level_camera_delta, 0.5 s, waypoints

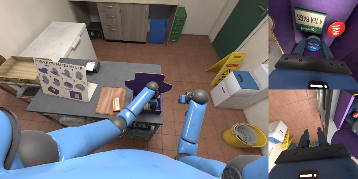R 330 686 355, 5 93 38, -99 0 12, 30. L 160 800 391, 20 98 -3, 12 1 99, 50. Base. Camera 837, 0 84 55, 100 0 0

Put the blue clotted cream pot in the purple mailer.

R500500500 L500514500500499500512 B500500500
